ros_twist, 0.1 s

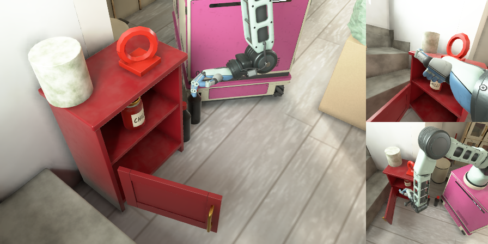R 839 -273 525, 47 -53 -70, -35 -85 40, 0, tips 67 64 64, 18 60 106, 3 60 106, -11 61 102, -23 62 92. Camera 1551 -399 1193, -67 6 -74, 11 99 -2

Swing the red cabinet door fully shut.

twist: {linear: {x: 0.185, y: -0.024, z: -0.130}, angular: {x: -0.13, y: 0.01, z: 0.64}}
gripper: {position: 0.000}
thumb: {thumb_x: 0.000, thumb_y: 0.000, thumb_z: 0.000}
index: {index_x: 0.000, index_y: 0.000, index_z: 0.000}
middle: {middle_x: 0.000, middle_y: 0.000, middle_z: 0.000}
ring: {ring_x: 0.000, ring_y: 0.000, ring_z: 0.000}
little: {little_x: 0.000, little_y: 0.000, little_z: 0.000}
